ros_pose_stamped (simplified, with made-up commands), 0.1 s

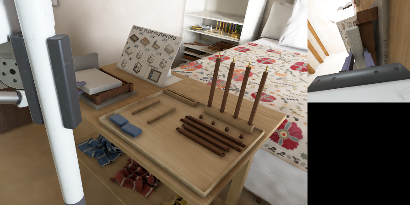R 695 103 78, 84 -54 -8, -6 5 -100, 29. Base. Camera -222 -400 571, 86 15 -49, 19 -98 5
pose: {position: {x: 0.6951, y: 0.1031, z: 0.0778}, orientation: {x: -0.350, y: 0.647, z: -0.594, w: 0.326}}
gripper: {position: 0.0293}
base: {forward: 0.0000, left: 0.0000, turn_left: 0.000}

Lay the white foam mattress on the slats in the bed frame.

pose: {position: {x: 0.6951, y: 0.1031, z: 0.0778}, orientation: {x: -0.348, y: 0.646, z: -0.595, w: 0.328}}
gripper: {position: 0.0423}
